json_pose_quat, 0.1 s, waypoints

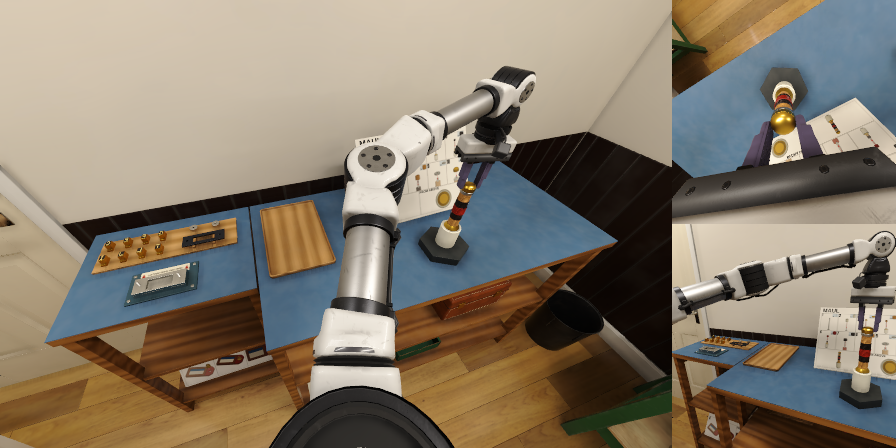R 861 -188 250, -1 0 -100, -27 96 0, 32. Base. Head 13 44. Camera 250 19 632, 70 16 -69, 23 -97 0
{"arm": {"position": [0.861, -0.188, 0.250], "rotation": [0.006, 0.138, -0.990, 0.000], "gripper": 0.032}, "base": [0.000, 0.000, 0.000], "head": [0.230, 0.767]}

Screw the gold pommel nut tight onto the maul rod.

{"arm": {"rotation": [0.005, -0.030, -1.000, 0.002], "gripper": 0.000}, "head": [0.229, 0.767]}
